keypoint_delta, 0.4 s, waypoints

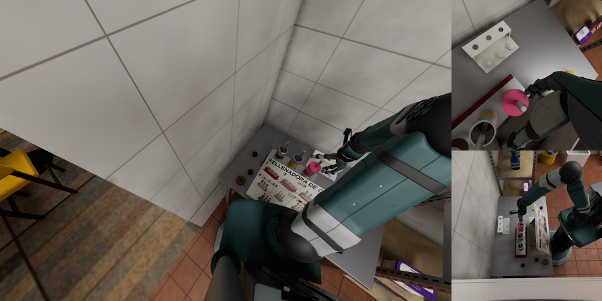R 461 671 322, -52 80 30, 68 60 -41, 91, tips 15 -6 125, 24 99 126, 7 100 126. Base. Camera 931, 0 86 51, 100 0 0

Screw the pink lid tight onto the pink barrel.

R509500565481498293500504453t500500500i500500500m500499500 B500500500
